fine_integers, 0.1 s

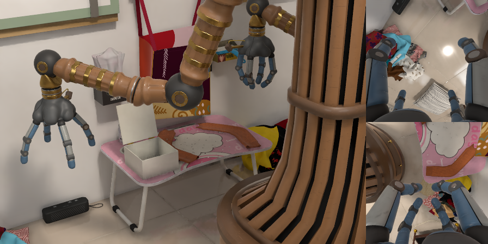R 497 -155 529, 0 0 -100, 51 -86 0, 41, tips 0 -30 179, 30 0 179, 0 30 179, -31 0 179. L 511 612 451, 0 0 -100, 0 -100 0, 195, tips 0 110 179, 110 0 179, 0 -110 179, -110 0 179. Base. Camera -1020 1072 1197, 79 -47 -39, -52 -85 -2
49694,-15512,52929,30258,8327,-48,4114,0,-3040,17872,3035,2,17877,1,3034,17876,-3055,2,17865,51091,61195,45120,31413,1,-36,19540,0,10976,17882,10984,-1,17878,-1,-10984,17879,-10983,3,17879,0,0,0

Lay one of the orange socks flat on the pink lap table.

49708,-15548,52538,30259,8330,-41,4109,0,-3048,17871,3045,2,17884,1,3045,17884,-3092,2,17880,51087,61150,44759,31423,0,-16,19540,0,10978,17881,10985,-1,17878,0,-10986,17877,-10983,3,17879,18,9,-1
